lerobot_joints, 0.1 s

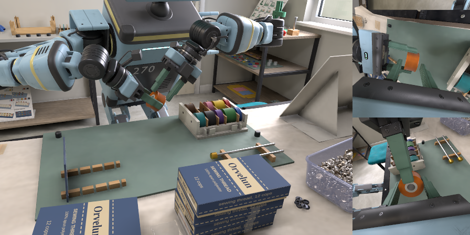R joints 105 71 -64 130 -68 52 -29, 434 -155 125, 13 78 -62, 99 -16 0, 55. L joints 134 13 -87 100 108 -56 76, 438 -133 149, -9 -61 -79, 12 78 -62, 47. Torso joints 266. Base. Camera 1150 -496 454, -78 45 -44, 49 87 2
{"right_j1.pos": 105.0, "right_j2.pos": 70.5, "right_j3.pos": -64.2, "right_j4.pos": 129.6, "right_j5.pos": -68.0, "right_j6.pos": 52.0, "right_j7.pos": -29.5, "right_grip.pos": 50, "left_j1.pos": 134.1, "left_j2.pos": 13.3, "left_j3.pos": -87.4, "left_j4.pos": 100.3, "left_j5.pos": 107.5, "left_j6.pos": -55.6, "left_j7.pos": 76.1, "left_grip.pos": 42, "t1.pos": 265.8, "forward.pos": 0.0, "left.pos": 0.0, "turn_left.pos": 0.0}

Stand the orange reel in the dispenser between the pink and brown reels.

{"right_j1.pos": 105.0, "right_j2.pos": 70.5, "right_j3.pos": -64.2, "right_j4.pos": 129.6, "right_j5.pos": -68.0, "right_j6.pos": 52.0, "right_j7.pos": -29.5, "right_grip.pos": 45, "left_j1.pos": 133.9, "left_j2.pos": 13.3, "left_j3.pos": -87.2, "left_j4.pos": 100.0, "left_j5.pos": 107.8, "left_j6.pos": -55.9, "left_j7.pos": 75.3, "left_grip.pos": 36, "t1.pos": 265.8, "forward.pos": 0.1, "left.pos": 0.0, "turn_left.pos": 0.0}
